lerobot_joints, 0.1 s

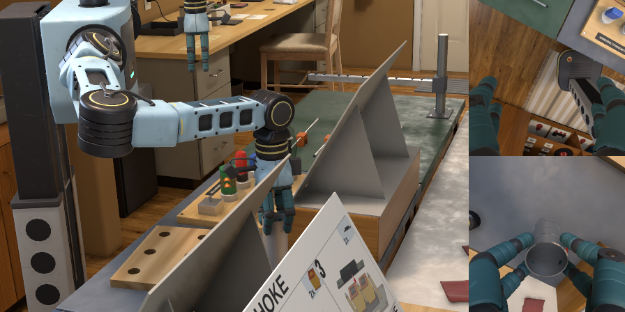R joints 48 80 -57 114 -101 85 114, 418 -379 133, 0 -1 -100, -15 99 -1, 29, tips 19 -22 130, 19 23 131, -19 22 131, -19 -24 131. L joints 89 111 -70 145 -74 99 -54, 272 334 285, 0 0 -100, 0 -100 0, 112, tips 19 66 131, 19 -66 131, -19 -66 131, -19 66 131. Torso joints 759. Base. Camera 343 -1697 754, 0 94 -34, 100 -2 -5
{"right_j1.pos": 47.9, "right_j2.pos": 80.1, "right_j3.pos": -57.1, "right_j4.pos": 113.9, "right_j5.pos": -101.0, "right_j6.pos": 84.6, "right_j7.pos": 113.9, "right_grip.pos": 26, "right_thumb_x.pos": 19.5, "right_thumb_y.pos": -22.4, "right_thumb_z.pos": 130.4, "right_index_x.pos": 18.6, "right_index_y.pos": 22.8, "right_index_z.pos": 130.7, "right_middle_x.pos": -18.6, "right_middle_y.pos": 22.4, "right_middle_z.pos": 130.7, "right_ring_x.pos": -18.6, "right_ring_y.pos": -23.7, "right_ring_z.pos": 130.7, "left_j1.pos": 88.8, "left_j2.pos": 110.5, "left_j3.pos": -70.1, "left_j4.pos": 145.3, "left_j5.pos": -74.1, "left_j6.pos": 99.5, "left_j7.pos": -53.7, "left_grip.pos": 100, "left_thumb_x.pos": 18.6, "left_thumb_y.pos": 66.1, "left_thumb_z.pos": 131.0, "left_index_x.pos": 18.6, "left_index_y.pos": -66.1, "left_index_z.pos": 131.0, "left_middle_x.pos": -18.6, "left_middle_y.pos": -66.1, "left_middle_z.pos": 131.0, "left_ring_x.pos": -18.6, "left_ring_y.pos": 66.1, "left_ring_z.pos": 131.0, "t1.pos": 759.1, "forward.pos": 0.0, "left.pos": 0.0, "turn_left.pos": 0.0}

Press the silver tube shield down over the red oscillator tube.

{"right_j1.pos": 50.2, "right_j2.pos": 73.9, "right_j3.pos": -56.9, "right_j4.pos": 122.3, "right_j5.pos": -102.7, "right_j6.pos": 91.0, "right_j7.pos": 122.7, "right_grip.pos": 13, "right_thumb_x.pos": 19.0, "right_thumb_y.pos": -12.0, "right_thumb_z.pos": 127.5, "right_index_x.pos": 18.6, "right_index_y.pos": 5.4, "right_index_z.pos": 124.8, "right_middle_x.pos": -18.6, "right_middle_y.pos": 5.6, "right_middle_z.pos": 124.8, "right_ring_x.pos": -18.6, "right_ring_y.pos": -6.6, "right_ring_z.pos": 125.3, "left_j1.pos": 88.8, "left_j2.pos": 110.5, "left_j3.pos": -70.1, "left_j4.pos": 145.3, "left_j5.pos": -74.0, "left_j6.pos": 99.4, "left_j7.pos": -53.7, "left_grip.pos": 100, "left_thumb_x.pos": 18.6, "left_thumb_y.pos": 66.1, "left_thumb_z.pos": 131.0, "left_index_x.pos": 18.6, "left_index_y.pos": -66.1, "left_index_z.pos": 131.0, "left_middle_x.pos": -18.6, "left_middle_y.pos": -66.1, "left_middle_z.pos": 131.0, "left_ring_x.pos": -18.6, "left_ring_y.pos": 66.2, "left_ring_z.pos": 131.0, "t1.pos": 759.1, "forward.pos": 0.1, "left.pos": 0.0, "turn_left.pos": 0.0}
